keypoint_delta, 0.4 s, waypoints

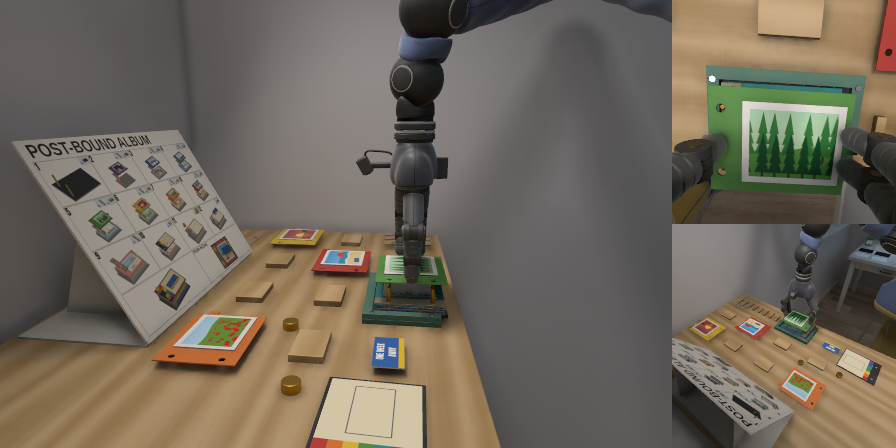R 116 216 690, 0 100 0, 14 0 99, 100, tips 0 -63 177, 15 59 178, -15 59 178. Base. Camera 295, 0 23 97, 100 1 0

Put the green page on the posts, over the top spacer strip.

R499508500503500515499500486t500509500i500495500m500492500 B500500500
